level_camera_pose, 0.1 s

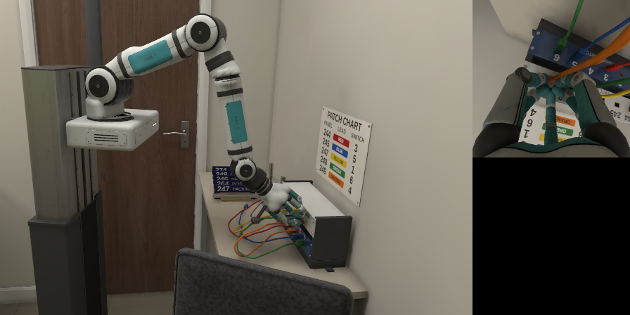R 226 500 1098, 75 66 9, 23 -39 89, 9, tips 0 -18 145, 16 2 143, 5 8 140, -7 8 141, -9 -5 140. Base. Camera 651, 1 27 96, 100 -5 0
R557625525575566509523461589009t500500500i500500500m500500500r500500500l500500500 B500500500

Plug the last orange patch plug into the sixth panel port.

R558625524576564510520462590000t500523485i468503476m486481482r515481481l522509482
